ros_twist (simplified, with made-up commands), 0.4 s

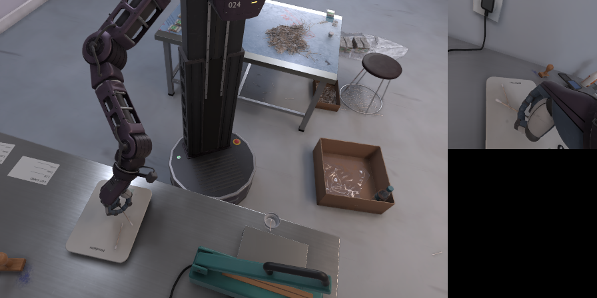R 482 -476 900, 21 5 -98, 30 -95 1, 0, tips 14 33 90, 16 43 92, 6 37 58, -8 34 52, -18 34 46. Camera 859 -388 1650, -52 27 -81, 36 93 8

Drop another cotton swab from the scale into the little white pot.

twist: {linear: {x: 0.028, y: 0.110, z: 0.035}, angular: {x: -0.12, y: 0.24, z: 0.69}}
gripper: {position: 0.000}
thumb: {thumb_x: 0.000, thumb_y: 0.000, thumb_z: 0.000}
index: {index_x: 0.000, index_y: 0.000, index_z: 0.000}
middle: {middle_x: 0.000, middle_y: 0.000, middle_z: 0.000}
ring: {ring_x: 0.000, ring_y: 0.000, ring_z: 0.000}
little: {little_x: 0.000, little_y: 0.000, little_z: 0.000}
